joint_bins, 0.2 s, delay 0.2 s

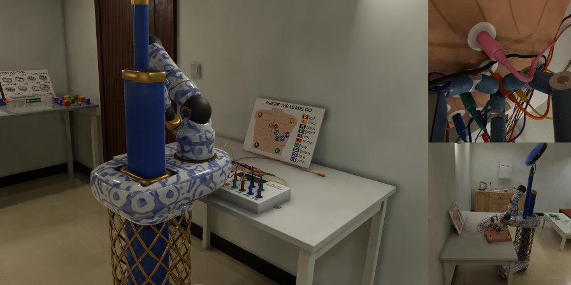R joints -94 46 -29 127 -32 27 140, 311 237 69, 47 -36 -81, 63 -50 59, 8, tips 0 -10 130, 12 6 133, -12 4 133. Torso joints 592. Base. Camera -843 -946 614, 70 66 -28, 69 -72 3

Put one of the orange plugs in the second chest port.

128 128 128 128 128 128 128 0 128 128 128 128 128 128 128 128 128 128 128 128 128
